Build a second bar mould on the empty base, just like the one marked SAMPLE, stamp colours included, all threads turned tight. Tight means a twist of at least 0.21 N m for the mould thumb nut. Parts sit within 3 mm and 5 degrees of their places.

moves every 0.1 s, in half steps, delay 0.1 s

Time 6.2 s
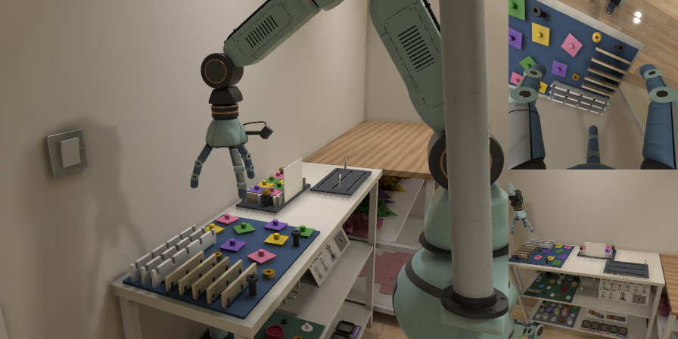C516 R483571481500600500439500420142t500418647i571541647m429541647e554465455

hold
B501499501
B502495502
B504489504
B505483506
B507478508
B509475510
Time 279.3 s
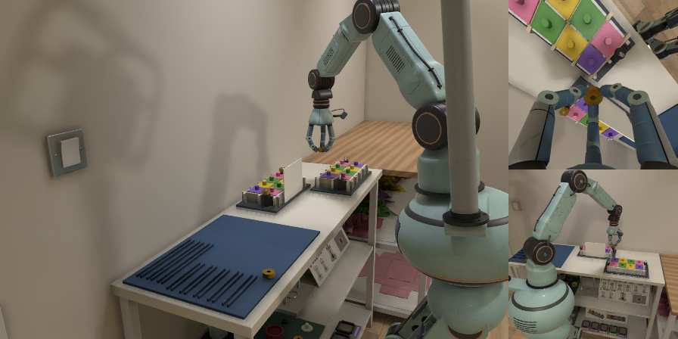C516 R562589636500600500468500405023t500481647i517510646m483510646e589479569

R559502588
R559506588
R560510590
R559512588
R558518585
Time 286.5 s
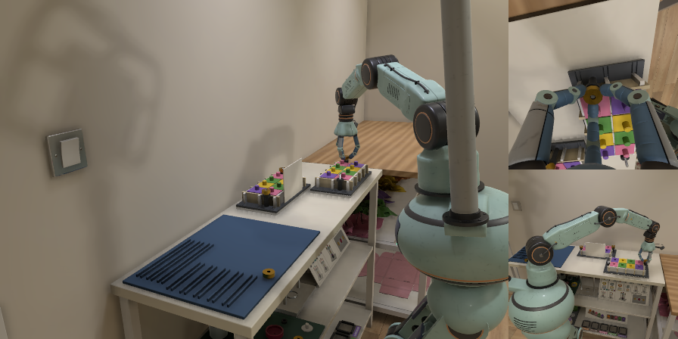C516 R594610684500600500537500407025t500479647i519510646m483510646e603521602

hold
Ri501500500
Rt500498500i500501500m498501500
R500500500500496500500
R500500500500478500500i500501501
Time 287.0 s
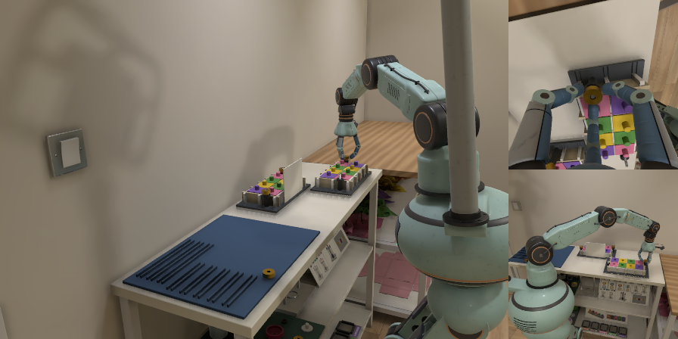C516 R594611684500600500537500407033t500475647i521511646m479512646e603521602

R500498500500454500500i501501501
R500496500500426500500
R500496500500404500500
R500498500500394500500
R500500500499392502500
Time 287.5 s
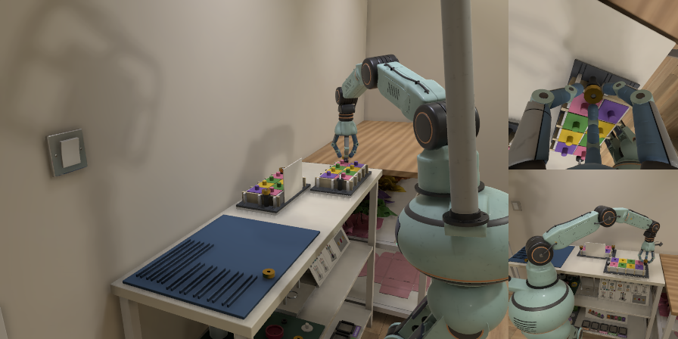C516 R594610684500600500585500448035t500475647i522512647m478512646e603521602

R500500500499394502500
R500500500500392500500
R500500500500394500500
R500500500500394500500
R500500500500394500500
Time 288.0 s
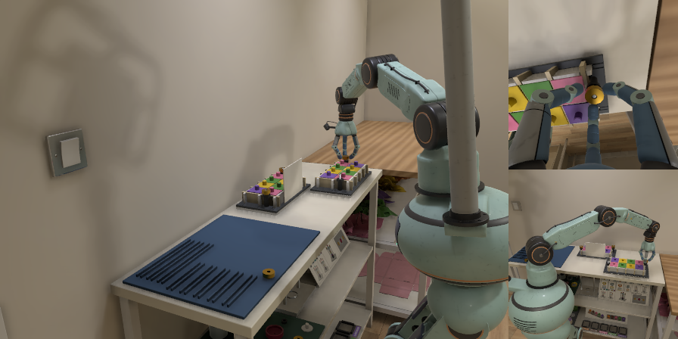C516 R594610684500600500589500546035t500475647i522512647m478512646e603520602

R500500500498394499500
R500500500498394499500
R500500500499392502500
R500500500499392502500
R500500500500392500500
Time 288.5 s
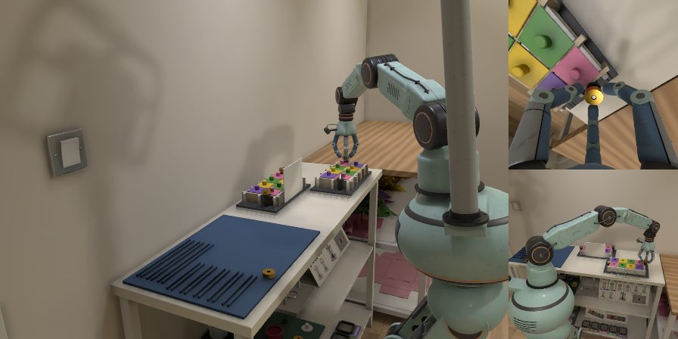C516 R594610684500600500508500600035t500475647i522512647m478512646e603520602

R500500500500392500500
R500500500500394500500
R500500500500394500500
R500500500498394499500
R500500500498392499500
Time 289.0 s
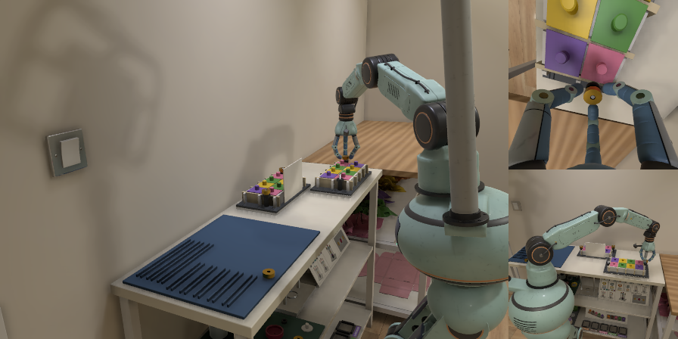C516 R594610684500600500419500559035t500475647i522512647m478512646e603520602

R500500500500392500500
R500500500500394500500
R500500500500394500500
R500502500500394500500
R500502500500394500500
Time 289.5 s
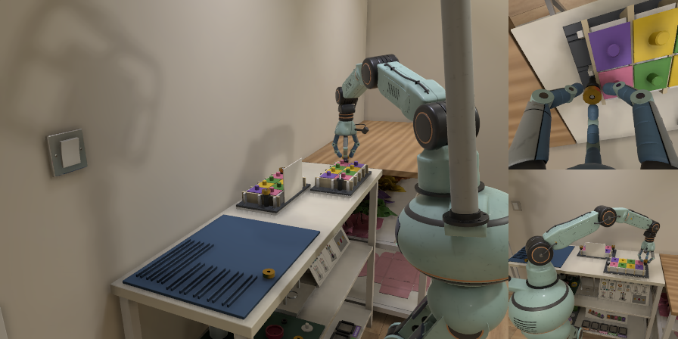C516 R594610684500600500408500461035t500475647i522512647m478512646e603520602

R500502500500394500500
R500502500500396500500t500505500i495498500m504498500
R500502500500414500500
R500502500500440500500t500505500i495497500
R500502500500468500500t500501500i495497500m504498501
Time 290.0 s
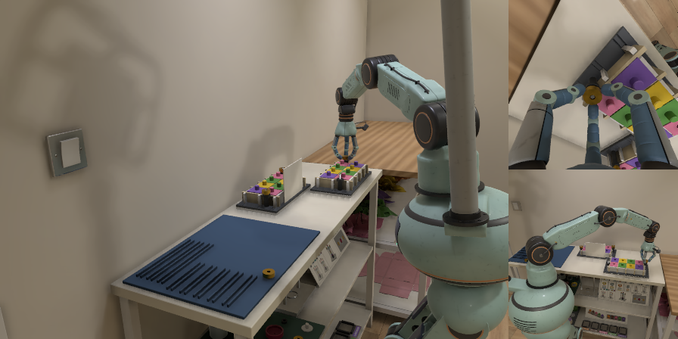C516 R594610684500600500478500402027t500478647i518511647m481511646e603521602

Ri500499500
Rm504498500
Rt500506498i494496497m504498497
Rt500511496i487492494m510494494
Rt500512495i485491492m511493493
R500500500500504500500i486491493
R500500500500522500500m511493494
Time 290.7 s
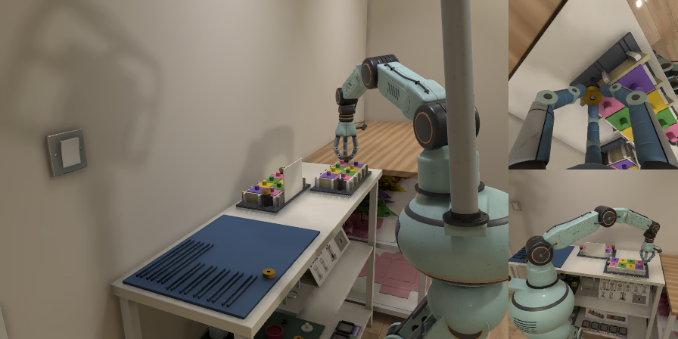C516 R594611684500600500482500402024t500479647i517510647m484510646e603521602

R500498500500546500500
R500498500500576500500
R500500500500596500500
R500500500500604500500t500511495i486492493m511492494
R501500498500606500500t500513495i484491492m513491493
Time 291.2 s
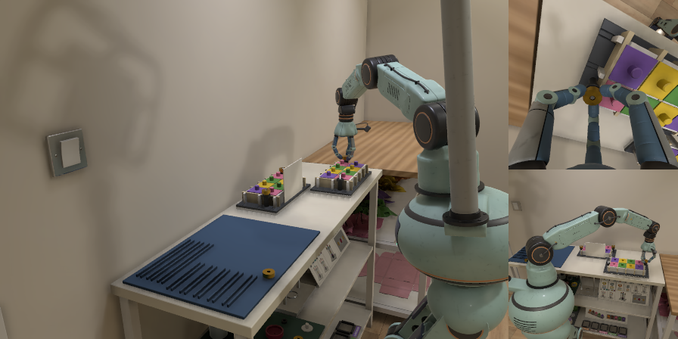C516 R594611684500600500434500425023t500479647i517510647m484510646e603521602

R501500498500608500500t500514493i482490490m515490491
R501498498500608500500t500515493i482489490m516489491
R501500498500606500500
R501500498500608500500m516489490
R501498498500608500500
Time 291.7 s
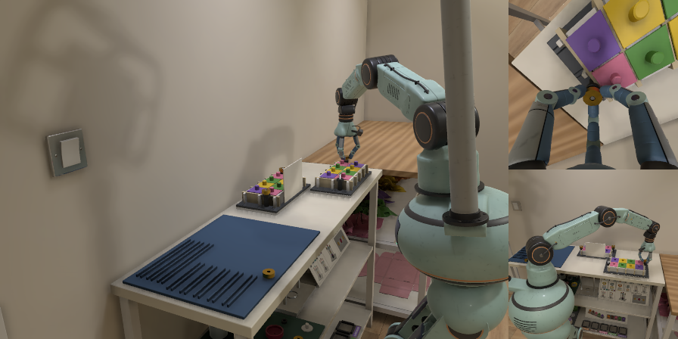C516 R594611684500600500401500517023t500480646i516511646m484510646e603521602

R501498498500608500500
R501498498500606500500
R502498497500606500500
R502500497500608500500
R501500498500608500500
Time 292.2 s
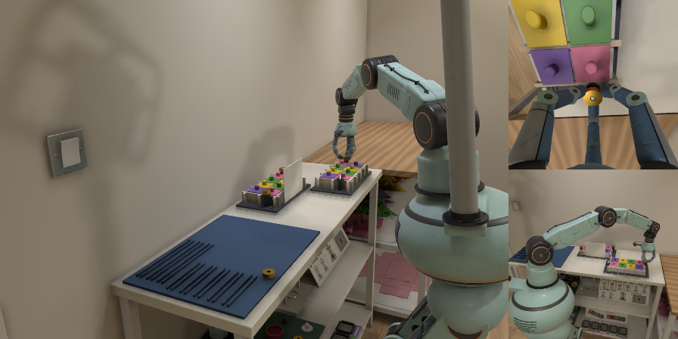C516 R594611684500600500463500593023t500481646i516511647m484510646e603521602

R501498498500606500500
R502498497500606500500
R500498496500608500500
R499498497500608500500
R499500497500608500500
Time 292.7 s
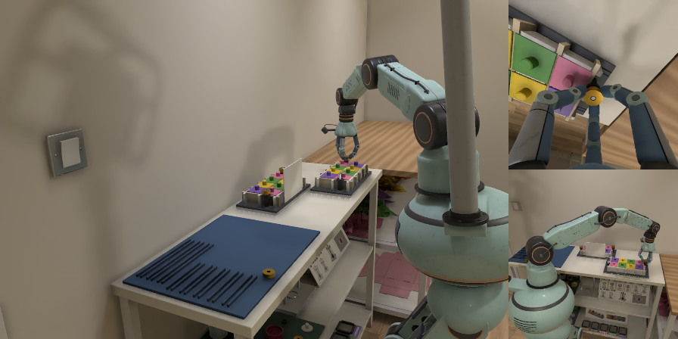C516 R594611684500600500560500580023t500481646i516511647m484511646e603521602

R499498497500606500500
R499498497498606499500t500513494i482487490m515487491
R499498497498606499500
R499498497501606498500
R499498497501608498500
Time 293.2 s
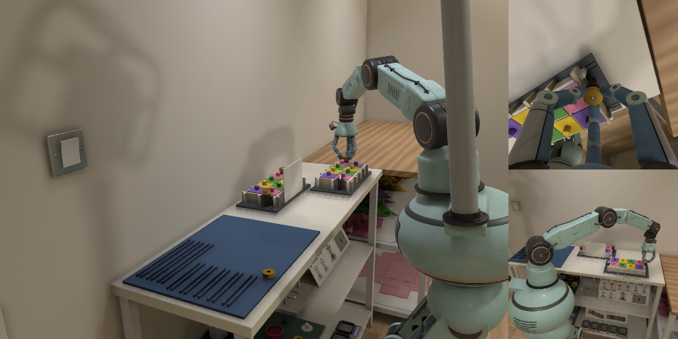C516 R594611684500600500600500491023t500480646i517510647m485510646e603522602

R498498499500608500500
R498500499500604500500i481489489m513487491
R498498499500584500500
R500498500500560500500t500511496i485492493m510491494
R500498500500532500500t500504498i495497498m504497498
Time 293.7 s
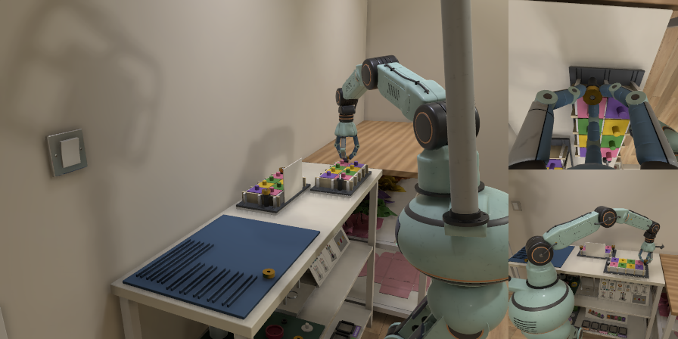C516 R594611684500600500550500414023t500479646i517509647m485510646e603521602

Rt500499500i501500500m500501500
R500500500500502500500t500497500i503501500m498502500
Rt500496500i504502500m496502500
R500500500
Ri503502500m497502500
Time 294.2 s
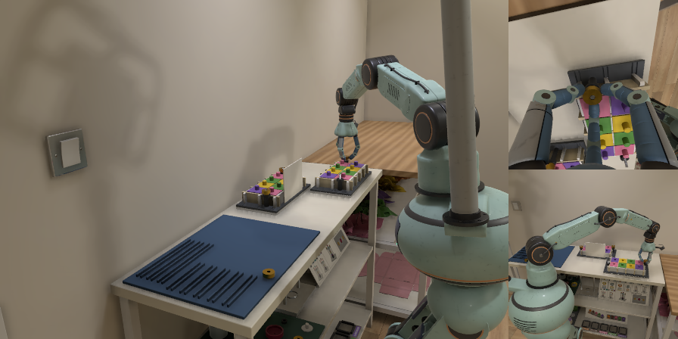C516 R594611684500600500537500407029t500476647i520511647m483512646e603521602

Rm497501500
R500500500500496500500
R500500500500476500500
R500498500500454500500
R500496500500426500500
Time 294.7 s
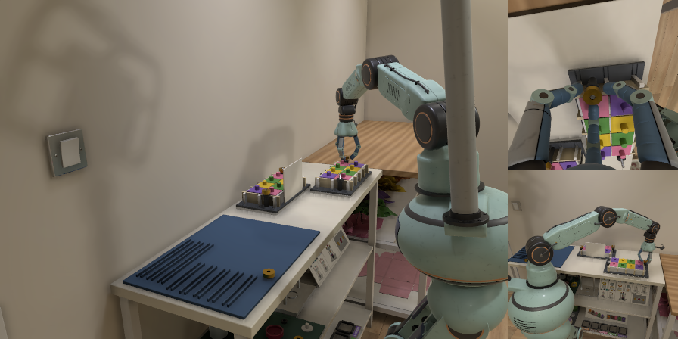C516 R594611684500600500544500410035t500474647i523513647m479513646e603521602

R500496500500402500500
R500498500500394500500m499500501
R500500500500394500500
R500500500499392502500
R500500500499394502500
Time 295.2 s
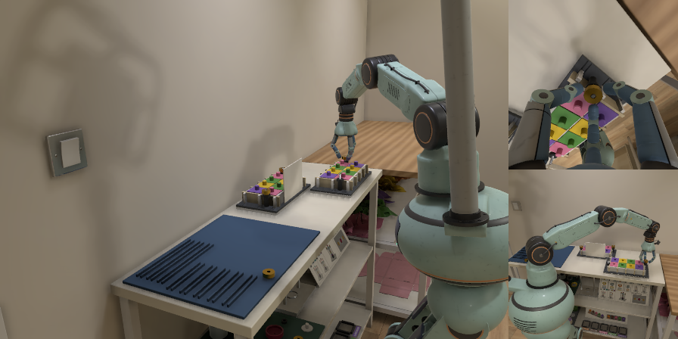C516 R594610684500600500597500477036t500474647i523513647m478513647e603520602

R500500500500394500500
R500500500500394500500
R500500500500394500500
R500500500500394500500
R500500500498394499500
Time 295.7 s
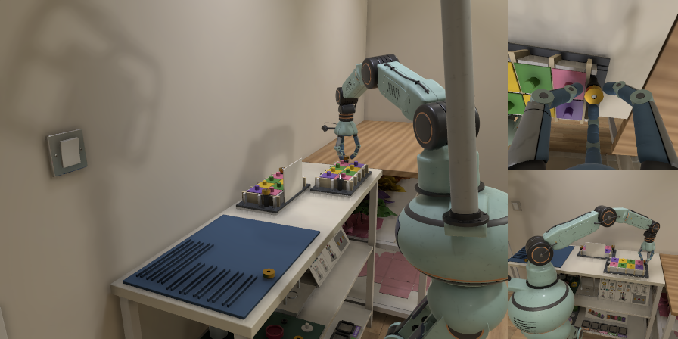C516 R594610684500600500571500571036t500474647i523513647m478513647e603520602

R500500500498392499500
R500500500499392502500
R500500500499394502500
R500500500500392500500
R500500500500394500500
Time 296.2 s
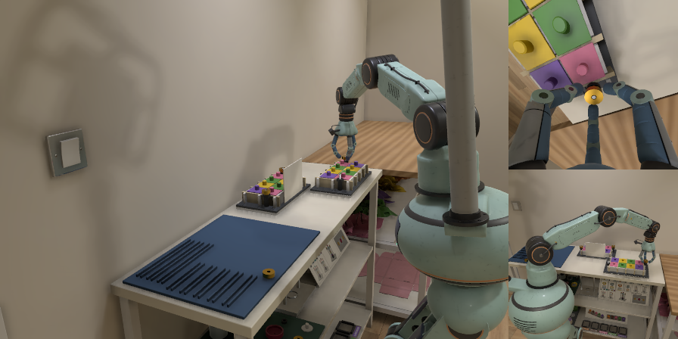C516 R594610684500600500477500597036t500474647i523513647m478513647e603521602

R500500500500394500500
R500500500500394500500
R500500500500392500500
R500500500500392500500
R500500500500394500500
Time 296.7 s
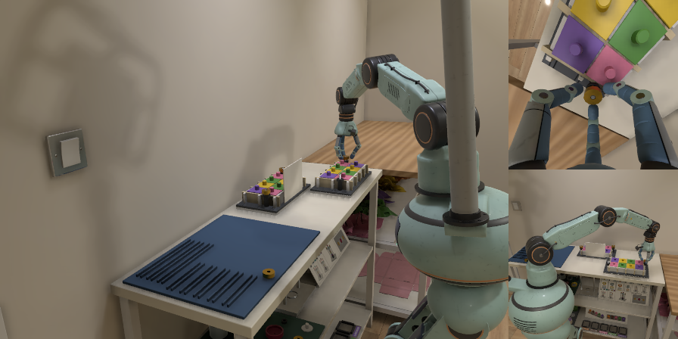C516 R594610684500600500405500531036t500474647i523513647m478513647e603520602

R500500500500394500500
R500502500500394500500
R500502500498394499500
R500502500500392500500
R500502500500396500500t500505500i494497500m505497500
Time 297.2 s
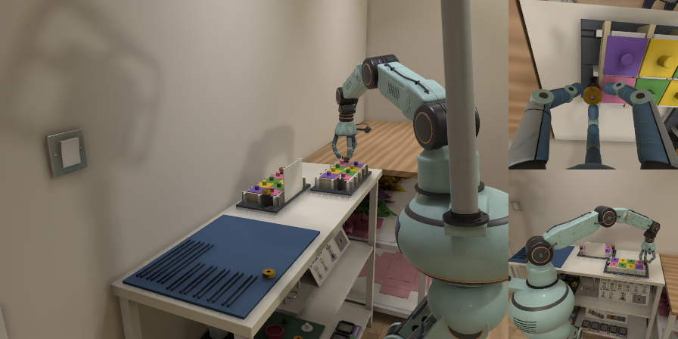C516 R594610684500600500424500435036t500474647i523513647m478513647e603521602

R500502500500416500500
R500502500500440500500t500506500m506497500
R500500500500468500500t500501499i494497499m506497499
Rt500500499i494497499m502499499
Rt500505498i495497497m505497497
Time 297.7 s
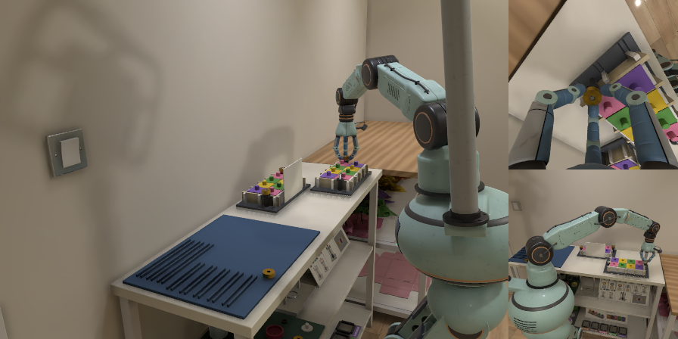C516 R594611684500600500482500402026t500478647i518510647m482510648e603521602

R500500500500500500500t500511496i489494494m512493494
Rt500513496i487493493m514492493
Rm514492493
R498500499500504500500
R498500499500522500500
R498500499500546500500t500512495i486492493m515492493
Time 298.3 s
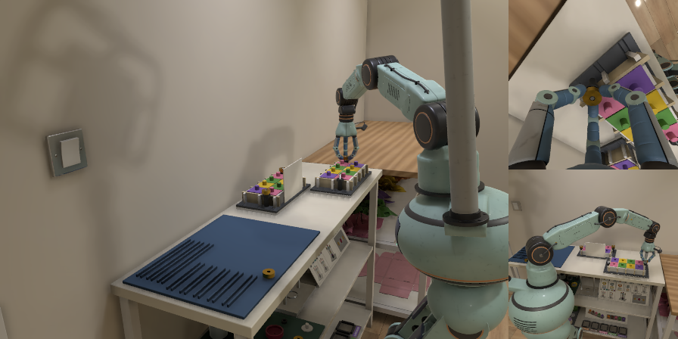C516 R594611684500600500479500402023t500479647i516509647m483510647e603521602

R498500499500574500500t500511495i487494493m513491493
R500500500500596500500
R500500500500606500500t500512495i485494493
R500500500500608500500t500513495i484493492m515489492
R500500500500608500500t500514493i482492490m517488490
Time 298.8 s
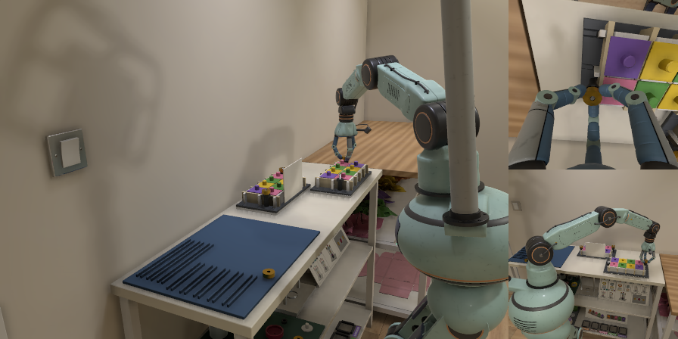C516 R594611684500600500414500449023t500480647i517509647m484510647e603521602

R501500498500606500500t500515493i481491490
R501500498500606500500
R501500498500606500500
R501498498500608500500
R501498498500608500500
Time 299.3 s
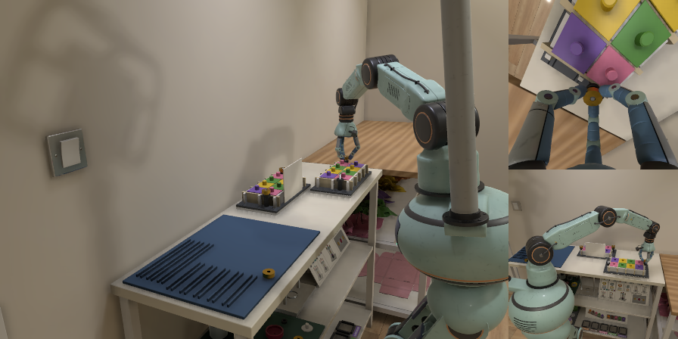C516 R594611684500600501411499546023t500480646i516509646m483510647e603521602

R501500498498608499500
R501500498498606499500
R501498498500606500500
R501498498500608500500t500513494m517486489
R501500498500606500500
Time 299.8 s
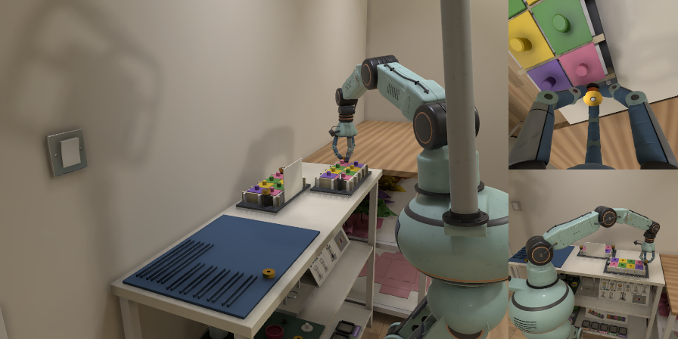C516 R594611684500600500494500600023t500481646i516509647m483511647e603521602

R501500498500606500500
R502498497500608500500
R502500497500608500500
R502500497500606500500
R502498497498608499500i480492489
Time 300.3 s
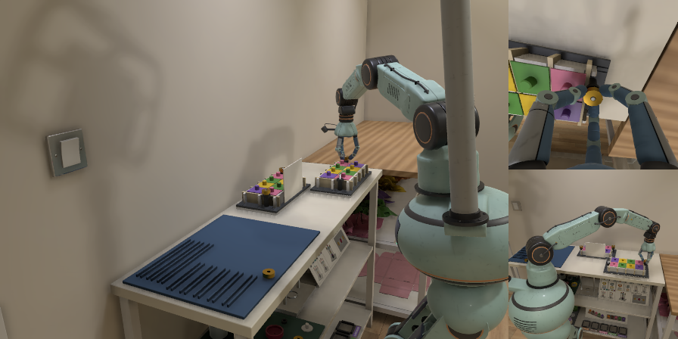C516 R594611684500600500581500558023t500481646i517509647m484511647e603521602

R500500496498608499500
R500500496501608498500
R500498496501608498500
R499498497500606500500
R499500497500606500500
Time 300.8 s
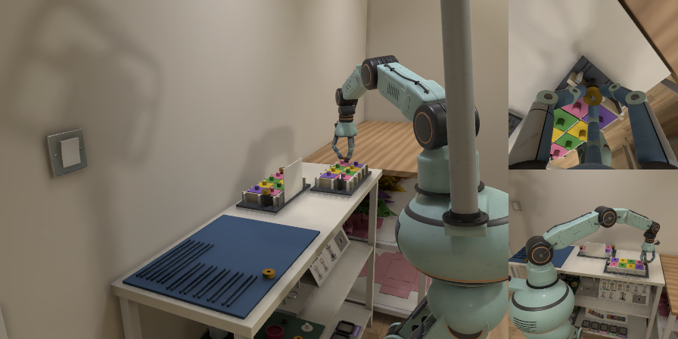C516 R594611684500600500592500460023t500480646i517509647m484510646e603521602

R499500497500604500500
R499498497500584500500
R499498497500562500500t500511496i485494493m513490493
R499498497500532500500t500504499i495498498m505497498
R499498497500510500500t500499500i501501500m499501500
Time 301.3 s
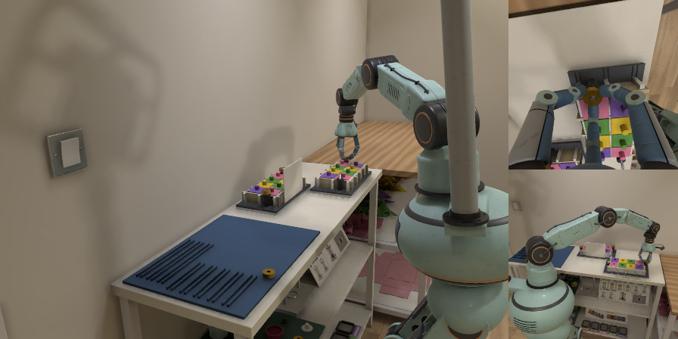C516 R595611684500600500538500408023t500480647i516509646m483510647e603521602

R498500499t500497500i503502500m497502500
R498500499t500496500i504503500m496502500
Rt500497500
hold
Ri502501500m498501500
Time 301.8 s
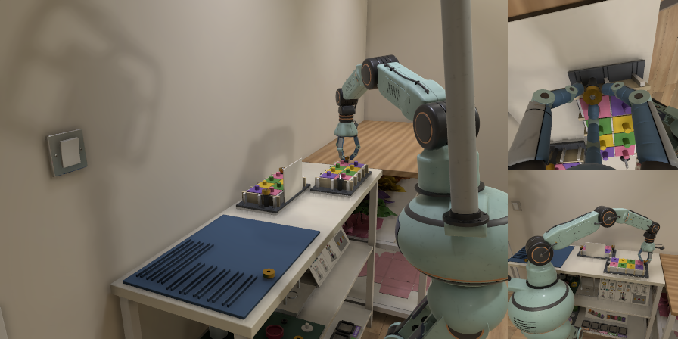C516 R594611684500600500537500407033t500475647i521512647m479512647e603521602

Ri501501500
hold
R500500500500496500500
R500500500500478500500
R500498500500454500500
R500496500500424500500
R500498500500404500500
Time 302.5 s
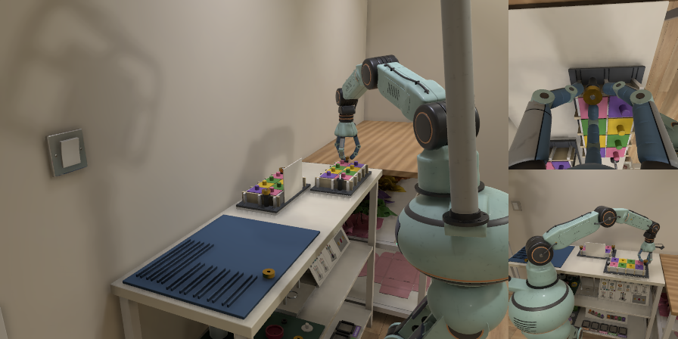C516 R594611684500600500553500415035t500475647i522512647m478513647e603521602

R500498500498396499500
R500498500497392501500
R500500500499392502500
R500500500500394500500
R500498500500394500500
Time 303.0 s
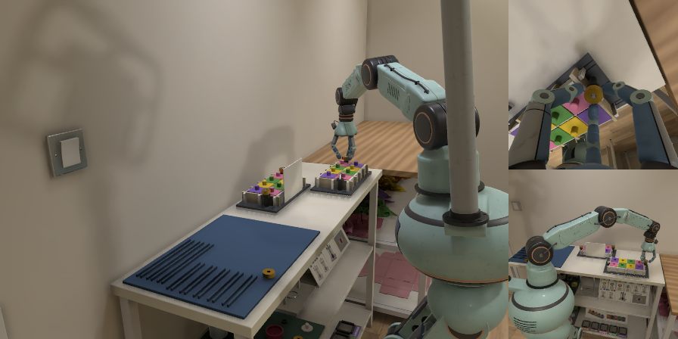C516 R594611684500600500600500497035t500475647i522512647m478513647e603521602

R500500500499394502500
R500500500499394502500
R500500500500392500500
R500500500500394500500
R500500500500392500500
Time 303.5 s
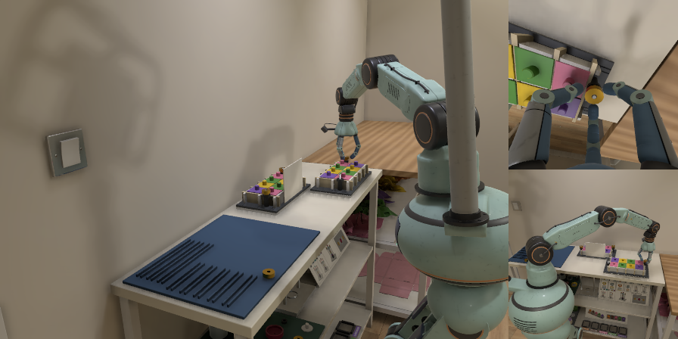C516 R594610684500600500555500583035t500475647i522512647m478513647e603520602

R500500500500392500500
R500500500500392500500
R500502500498394499500
R500500500498392499500
R500500500499392502500
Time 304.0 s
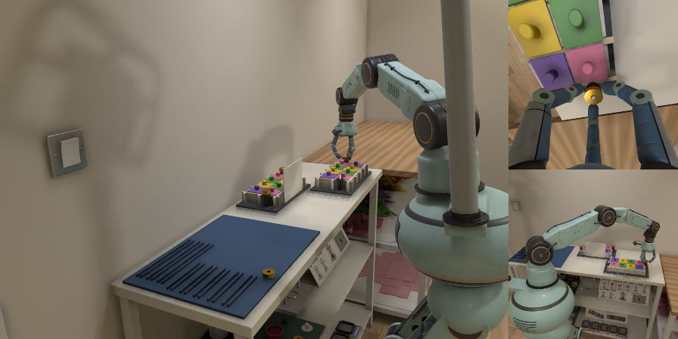C516 R594610684500600500458500591035t500475647i522512647m478513647e603520602

R500500500499394502500
R500500500500394500500
R500500500500392500500
R500500500500394500500
R500500500500394500500
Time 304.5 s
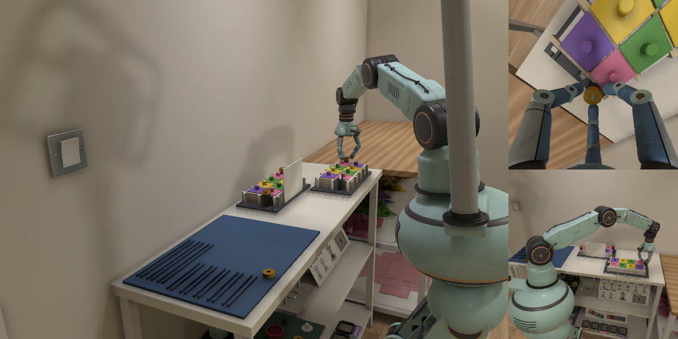C516 R594610684500600500401500511035t500475647i522512647m478513647e603521602

R500500500500392500500
R500502500500392500500
R500502500500392500500
R500502500500398500500t500506500i495497500m505497500
R500502500500416500500
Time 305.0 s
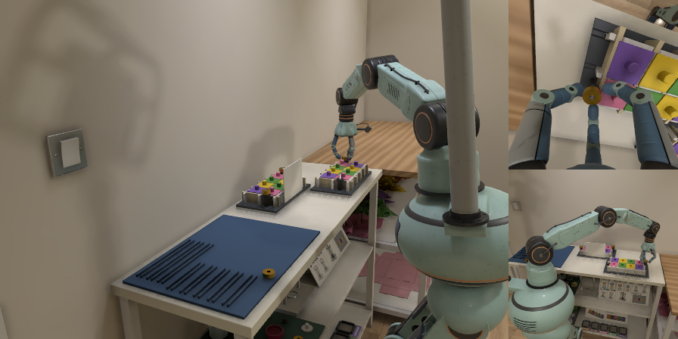C516 R594611684500600500439500421035t500475647i522512647m478513647e603521602

R500502500500438500500t500506500
R500502500500468500500t500501499i495497500m505497500
Ri495497500m501500500
Rt500504498i498499499m503499499
Rt500510497i493496496m509496496
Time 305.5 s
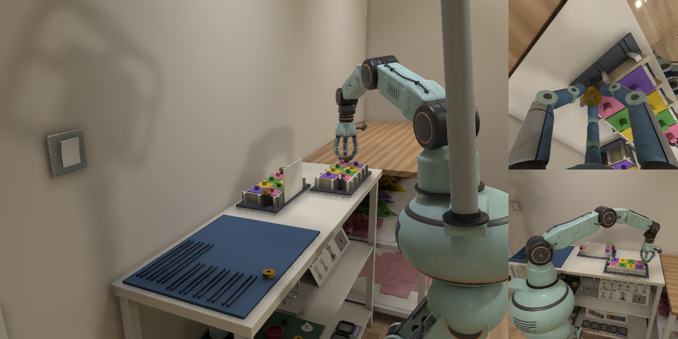C516 R594611684500600500482500402026t500477647i517509648m481510648e603521602

Rt500515495i488493493m514492493
Rt500515494i486492492m515492492
R498500499500504500500t500516493i484491491m517490490
R499500497500522500500t500517492i482490489m519489489
R501498498500546500500i482490490m518489490
R501498498500576500500
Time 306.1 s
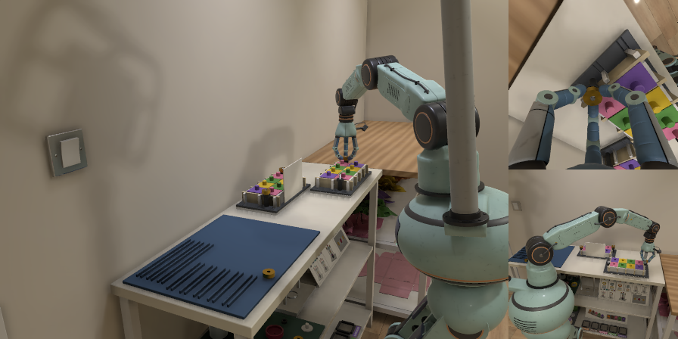C516 R594611684500600500471500404023t500479647i516509646m483510646e603521602

R501498498500598500500t500516493
R501498498500604500500
R500500500500606500500
R500500500500608500500
R501498498500608500500
